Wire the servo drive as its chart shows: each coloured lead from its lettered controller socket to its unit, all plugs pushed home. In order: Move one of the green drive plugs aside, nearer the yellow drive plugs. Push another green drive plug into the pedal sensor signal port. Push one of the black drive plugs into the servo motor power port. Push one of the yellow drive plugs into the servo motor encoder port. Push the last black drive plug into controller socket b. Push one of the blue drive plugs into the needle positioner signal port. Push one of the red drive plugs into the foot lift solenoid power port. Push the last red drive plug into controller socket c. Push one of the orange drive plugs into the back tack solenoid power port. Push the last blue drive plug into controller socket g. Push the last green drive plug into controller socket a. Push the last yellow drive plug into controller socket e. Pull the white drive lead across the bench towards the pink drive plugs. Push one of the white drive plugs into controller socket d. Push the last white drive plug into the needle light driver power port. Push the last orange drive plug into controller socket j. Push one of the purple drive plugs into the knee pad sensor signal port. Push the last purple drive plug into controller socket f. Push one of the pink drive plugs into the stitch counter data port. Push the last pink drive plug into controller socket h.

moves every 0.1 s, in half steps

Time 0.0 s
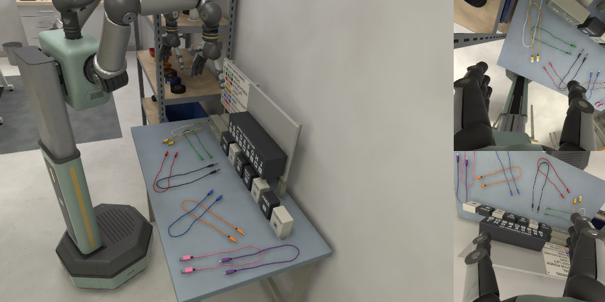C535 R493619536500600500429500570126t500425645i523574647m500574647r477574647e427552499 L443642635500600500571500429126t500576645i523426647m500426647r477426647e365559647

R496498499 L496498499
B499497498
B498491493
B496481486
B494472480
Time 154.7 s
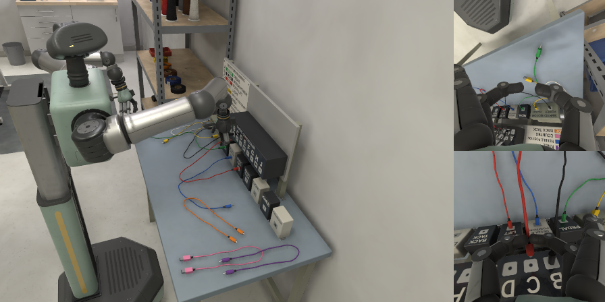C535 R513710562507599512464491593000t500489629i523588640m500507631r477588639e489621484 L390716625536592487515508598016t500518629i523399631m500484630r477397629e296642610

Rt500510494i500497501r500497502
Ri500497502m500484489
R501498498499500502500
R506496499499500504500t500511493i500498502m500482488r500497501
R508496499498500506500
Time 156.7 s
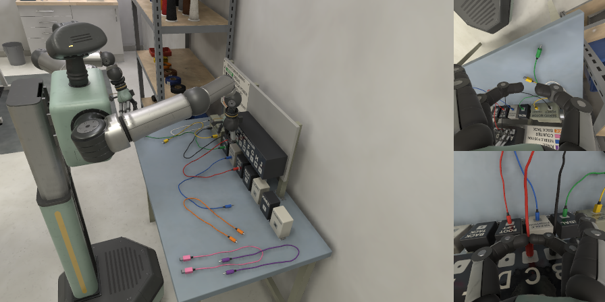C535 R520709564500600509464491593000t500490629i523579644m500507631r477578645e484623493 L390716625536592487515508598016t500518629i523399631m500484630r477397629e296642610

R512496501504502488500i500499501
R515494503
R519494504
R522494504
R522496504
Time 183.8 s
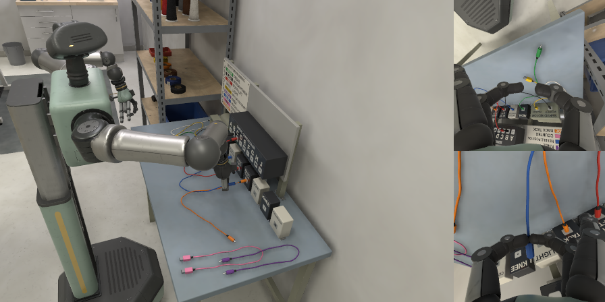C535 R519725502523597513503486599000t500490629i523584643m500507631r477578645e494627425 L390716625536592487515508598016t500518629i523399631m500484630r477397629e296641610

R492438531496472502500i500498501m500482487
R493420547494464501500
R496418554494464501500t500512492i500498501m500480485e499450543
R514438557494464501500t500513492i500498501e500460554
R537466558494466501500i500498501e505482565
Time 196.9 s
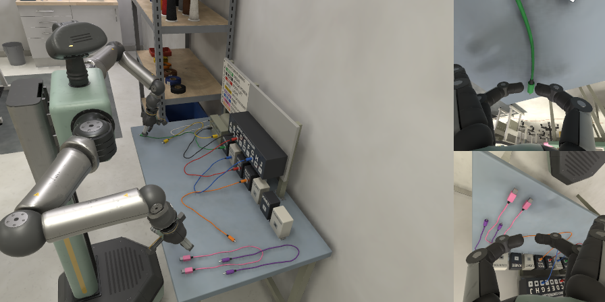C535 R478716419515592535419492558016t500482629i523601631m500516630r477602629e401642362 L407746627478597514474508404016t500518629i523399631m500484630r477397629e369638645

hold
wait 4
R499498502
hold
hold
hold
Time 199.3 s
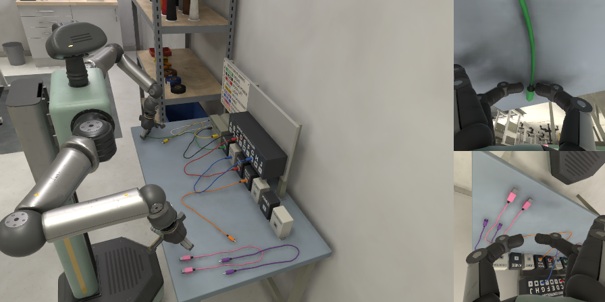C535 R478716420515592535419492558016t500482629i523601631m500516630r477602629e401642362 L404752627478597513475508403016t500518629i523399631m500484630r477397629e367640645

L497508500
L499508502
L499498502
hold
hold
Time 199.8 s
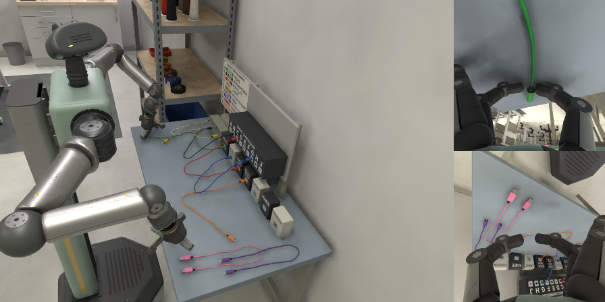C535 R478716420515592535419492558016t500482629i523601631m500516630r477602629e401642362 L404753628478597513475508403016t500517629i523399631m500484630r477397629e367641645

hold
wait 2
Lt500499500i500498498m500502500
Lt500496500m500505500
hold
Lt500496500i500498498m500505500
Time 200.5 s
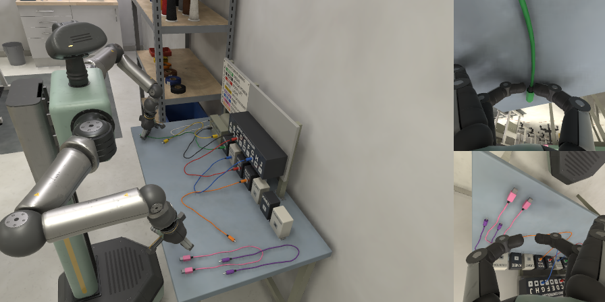C535 R478716420515592535419492558016t500482629i523601631m500516630r477602629e401642362 L404753628478597513475508403010t500515629i523399631m500487630r477397629e367641645

Lt500496500m500505500
Lm500505500
Lt500496500m500505500
Lt500500499m500502499
Lt500494496i500499499m500510494r500504503
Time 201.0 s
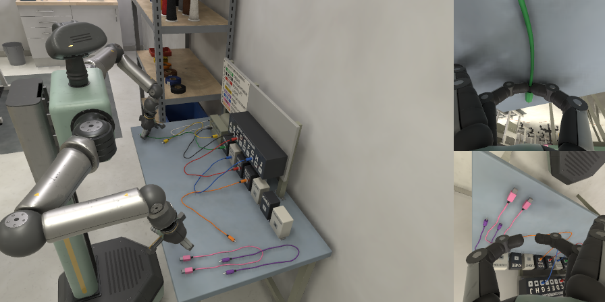C535 R478716419515592535419492558016t500482629i523601631m500516630r477602629e401642362 L404753628478597513475508403003t500512629i523400632m500492631r477397629e367641645

Lt500489493i500503502m500518488r500506505
Lt500486491i500506504m500521485r500506505
Li500506505r500506505
Li500505503r500506505
Li500504503r500507505
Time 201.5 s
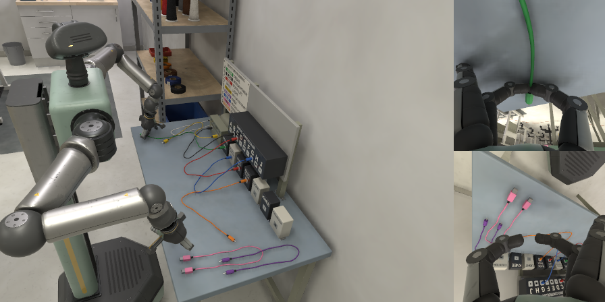C535 R478716420515592535419492558016t500482629i523601631m500516630r477602629e401642362 L404753628479597514475508403000t500511628i523407637m500493630r477406636e367641645

L498500499499500502500i500504503r500507504
Lr500507504
Li500504503r500507504
L497494498r500507504
L497472498r500507504
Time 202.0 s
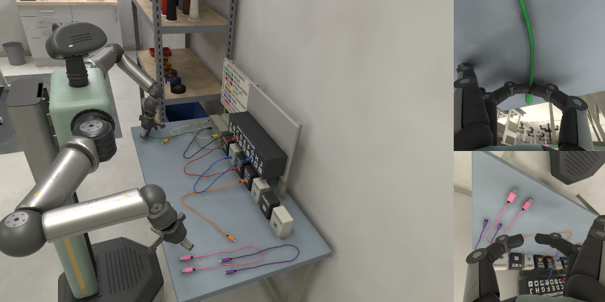C535 R478716420515592535419492558016t500482629i523601631m500516630r477602629e401642362 L404751627478597514475508403000t500511628i523409639m500493630r477417643e368641645

L500448500500498500500r500506503
L503434500500490500500
L505436496500480500500
L509446494503470500500e507474497
L510456493504464501500e518464498
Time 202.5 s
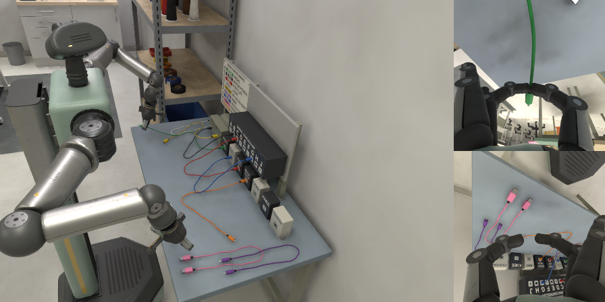C535 R478716420515592535419492558016t500482629i523601631m500516630r477602629e401642362 L406736626477597511493510401000t500511628i523411640m500493630r477421645e364635645

L514460490504464501500e524462497
L515464489503464500500e520464497
L518466488503464500500e520468497
L519468487503464500500e523474495
L523468485504464501500e528476495
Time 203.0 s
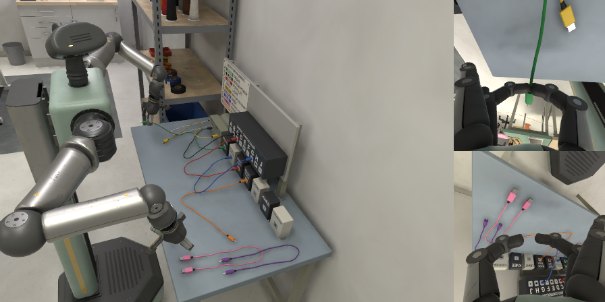C535 R478716420515592535419492558016t500482629i523601631m500516630r477602629e401642362 L411726623474597506528513405000t500511628i523411640m500493630r477421645e369626644

L524472483503464502500e528478495
L526474481502464501500e526482494
L526476481503464500500e527486493
L527476480504464501500e526484494
L527478480503464502500e531476491
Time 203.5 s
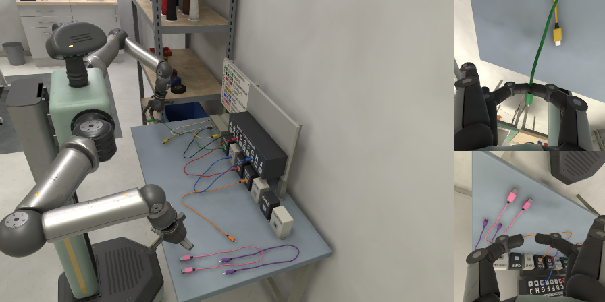C535 R478716420515592535419492558016t500482629i523601631m500516630r477602629e401642362 L419719617472596499559516421000t500511628i523411640m500493630r477421645e376621642

L530478479502464501500e531472488
L530480479503464500500e528478488
L528482478503464502500
L529484477503464502500
L531484478502464501500
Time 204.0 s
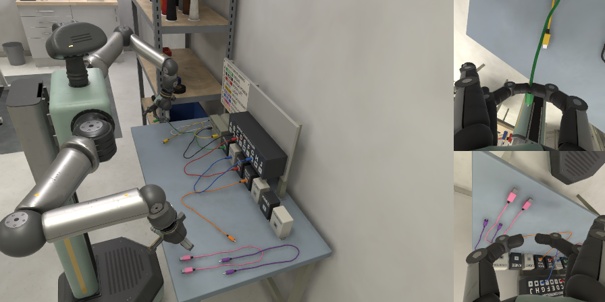C535 R478716419515592535419492558016t500482629i523601631m500516630r477602629e401642362 L427714611472596493582520446000t500511628i523411640m500493630r477421645e384616639

L530484479502464501500
L531484478502464501500e525488489
L529486477502464504500e528476485
L529486477502464504500e524482487
L531486478502464501500
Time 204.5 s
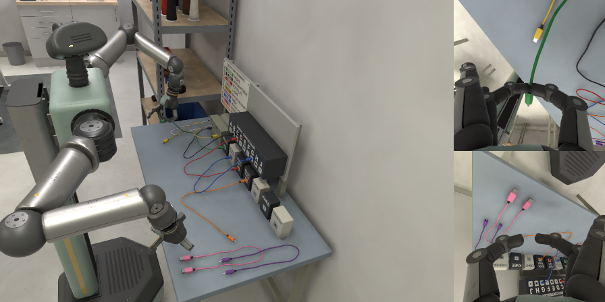C535 R478716419515592535419492558016t500482629i523601631m500516630r477602629e401642362 L435711605473595486594523474000t500511628i523411640m500493630r477421645e391613636

L531488478502464501500
L530488479500464503500
L532488479500464503500
L534490477500464503500
L534490477500464503500
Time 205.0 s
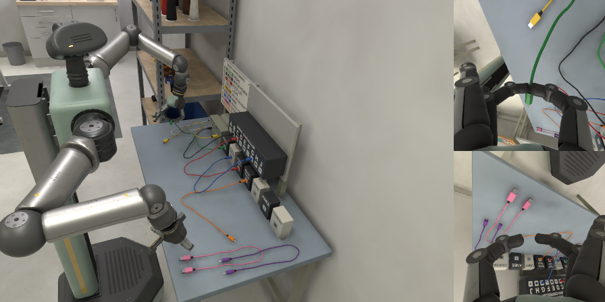C535 R478716419515592535419492558016t500482629i523601631m500516630r477602629e401642362 L446708598477595477596526511000t500511628i523411640m500493630r477421645e395614635

L532490479500464503500
L531490481500464503500
L531490481500464503500
L534490480498464503500e515498493
L534492480498464503500e513502495
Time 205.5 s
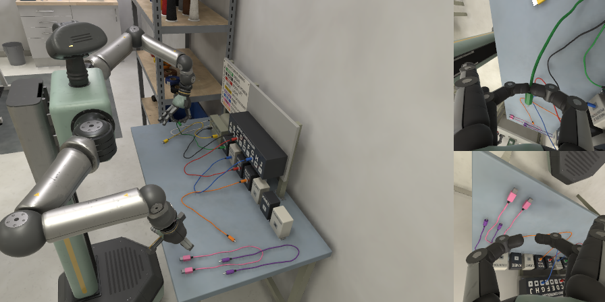C535 R478716419515592535419492558016t500482629i523601631m500516630r477602629e401642362 L455705593482594471587529540000t500511628i523411640m500493630r477421645e399615634

L536492481500464503500
L534494480499464502500
L533492482499464502500
L534492483498464503500
L536492481498464503500
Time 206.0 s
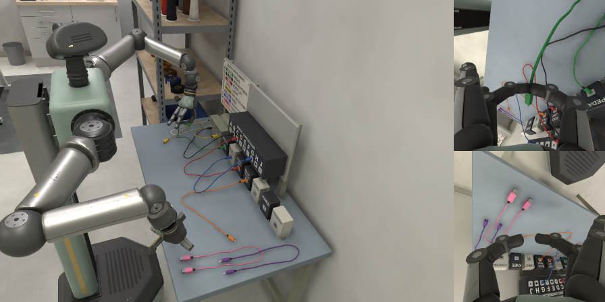C535 R478716419515592535419492558016t500482629i523601631m500516630r477602629e401642362 L465703588491593465567532567000t500511628i523411640m500493630r477421645e402617633

L536494481499464502500
L536494481499464502500
L534494483496464502500
L536494484497464500500
L536496484497464500500
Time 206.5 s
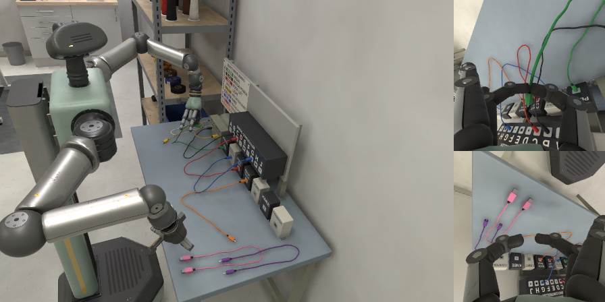C535 R478716419515592535419492558016t500482629i523601631m500516630r477602629e401642362 L477702582502592462536535586000t500511628i523411640m500493630r477421645e405621633

L536496484496464502500
L535496486496464502500
L535498488497464500500
L537502490497462500500
L539504491497464500500
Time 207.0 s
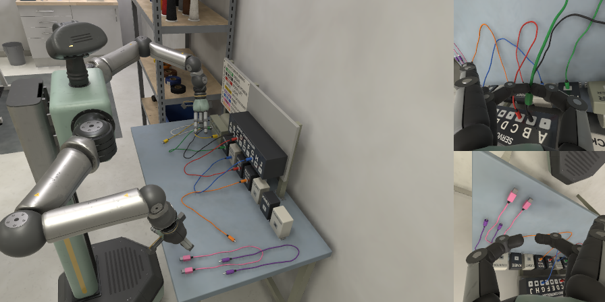C535 R478716419515592535419492558016t500482629i523601631m500516630r477602629e401642362 L488702578514591462503538592000t500511628i523411640m500494630r477421645e408625632

L539504494497464500500
L538506498497464500500t500490494m500516489
L537510500496464499500t500492496i500498499m500513492r500498499
L535514503496464499500t500495497i500497498m500509495r500495497
L533516509498468499500t500497498i500495496m500506497r500491495
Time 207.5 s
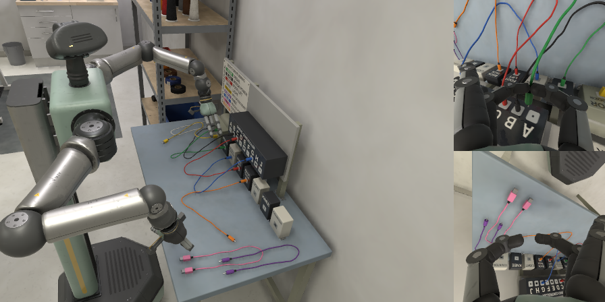C535 R478716419515592535419492558016t500482629i523601631m500516630r477602629e401642362 L500705578526590466472541587000t500511629i523410639m500493631r477419643e412630630

L533520512498480499500i500494495r500490494
L531520512t500496498m500507496r500491495
L516512509t500496498i500494495m500506497
L502502504501500498500r500495497
Li500493495
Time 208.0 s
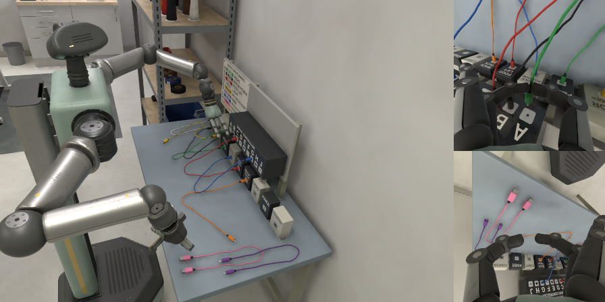C535 R478716419515592535419492558016t500482629i523601631m500516630r477602629e401642362 L505709580528590467467541585001t500511629i523408638m500493631r477408637e415632628

hold
hold
Lr500498499
hold
L497496500
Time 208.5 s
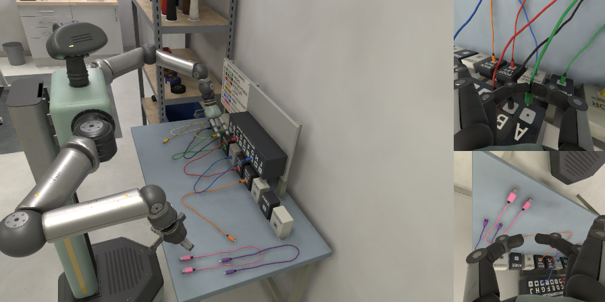C535 R478716419515592535419492558016t500482629i523601631m500516630r477602629e401642362 L505709580528590467467541585001t500511629i523403634m500493631r477405635e415632628

hold
Li500499499r500499499
hold
hold
L499498504499498502500r500501500
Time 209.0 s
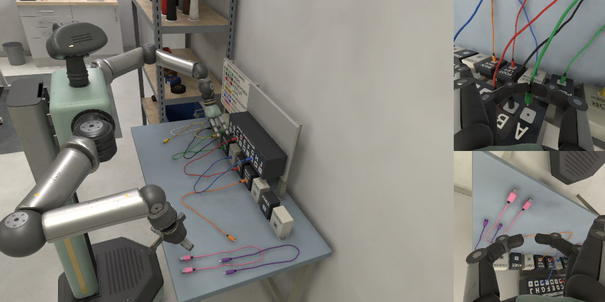C535 R478716419515592535419492558016t500482629i523601631m500516630r477602629e401642362 L505709580528590467467541585001t500511629i523404635m500493631r477404635e415632628

L504496505
L507496505500498503500
L507494505499498504500
L505494506
L504496508499500502500
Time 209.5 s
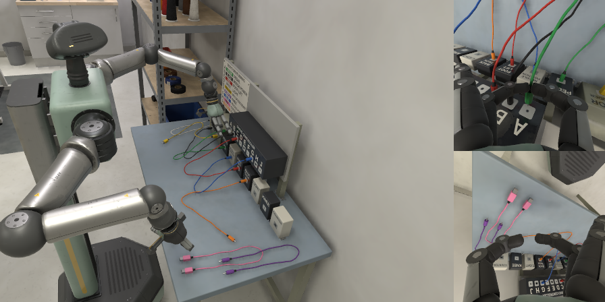C535 R478716419515592535419492558016t500482629i523601631m500516630r477602629e401642362 L507708582526591467465541584001t500511629i523404635m500493631r477405635e418631627

L505496506498498503500
L505496506499498504500
L507496505
L507498505
L505500503
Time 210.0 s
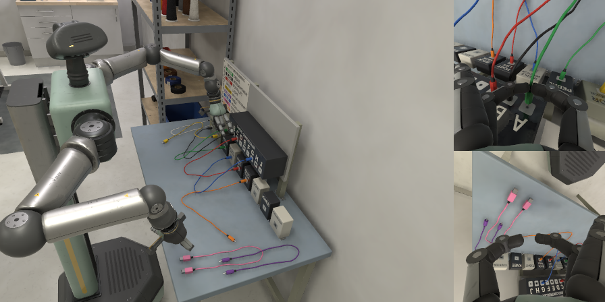C535 R478716419515592535419492558016t500482629i523601631m500516630r477602629e401642362 L510707583524591467463540584001t500511629i523404635m500493631r477405635e420631624

L504500505
L504498505t500495497i500498498m500508495r500501501
L507498505e507492493
L507498505t500494497i500499499m500509495r500502502
L505498503m500510494r500503502
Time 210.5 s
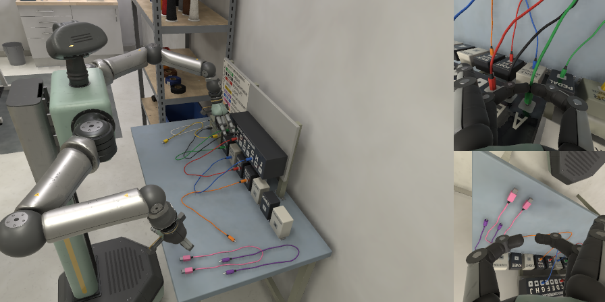C535 R478716419515592535419492558016t500482629i523601631m500516630r477602629e401642362 L512707584524591467463540584000t500511629i523407637m500493631r477406636e422630623

L505498503
L507498505t500493496i500498498m500512493r500503502
L510498507
L511496508t500492495i500498499m500513491r500503502
L510496507
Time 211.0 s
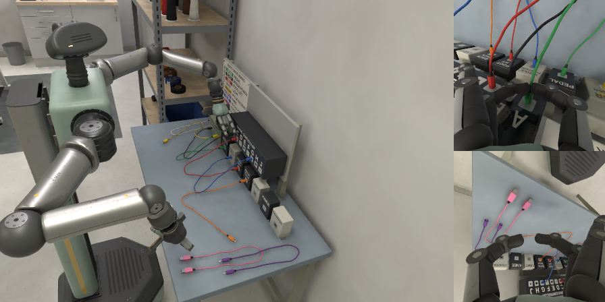C535 R478716419515592535419492558016t500482629i523601631m500516630r477602629e401642362 L513708584524591467463540584000t500511629i523408638m500493631r477410639e423630622

L514496508t500491494i500498498m500514490r500503502
L516496509
L517496510t500490494i500502501m500516489r500503502
L517498510t500489494i500505503r500503502
L517496510t500489493i500507504m500517488r500503502
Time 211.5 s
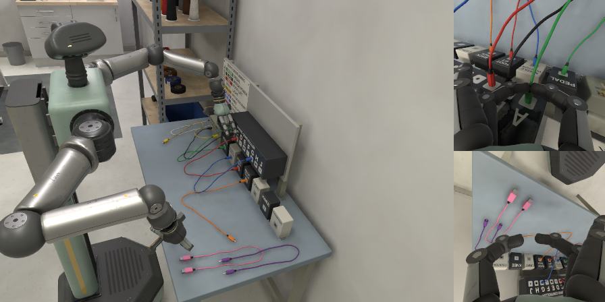C535 R478716419516592535419492558016t500482629i523601631m500516630r477602629e401642362 L514708585523591466463540584000t500511629i523410638m500493631r477414641e425630620

L522496514i500507504m500518487r500503502
L527496514t500488493i500506504m500519487r500503501
L502502504500500500500t500488492i500505503m500519486
Lt500487492i500505502m500520485r500503501
Lt500487491i500503501m500521484r500503502
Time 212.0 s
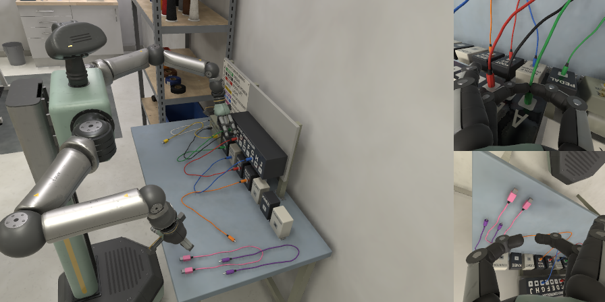C535 R478716419515592535419492558016t500482629i523601631m500516630r477602629e401642362 L514708585522591466463540584000t500511628i523419643m500493631r477418643e425630620

Lt500486491i500503501r500503502
hold
hold
Li500502501r500502501
L499500502500500500500
hold
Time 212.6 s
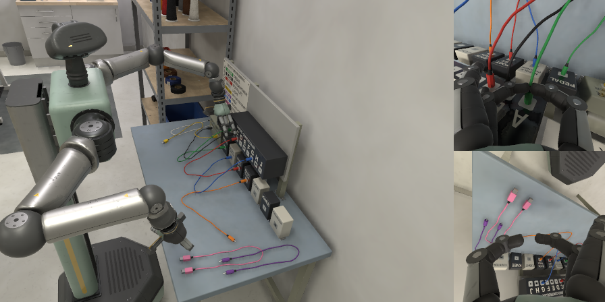C535 R478716419515592535419492558016t500482629i523601631m500516630r477602629e401642362 L514708585522591466463540584000t500510629i523421645m500493631r477421645e425630620

hold
hold
L497498500
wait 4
L499500502t500488492i500499500m500520486r500499499
L502498504t500495496i500490495m500510492r500490494
